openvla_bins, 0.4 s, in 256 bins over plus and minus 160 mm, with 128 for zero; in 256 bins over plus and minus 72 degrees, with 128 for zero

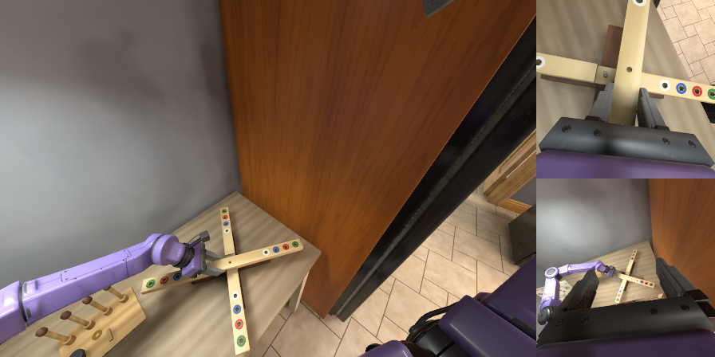R 171 -208 189, -61 16 78, 72 -31 62, 94. L -179 306 629, 57 53 64, 29 60 -75, 40. Base. Camera 1564, 0 -78 -63

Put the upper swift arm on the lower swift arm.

128 128 128 128 128 128 255 122 119 150 129 130 127 80 128 128 128
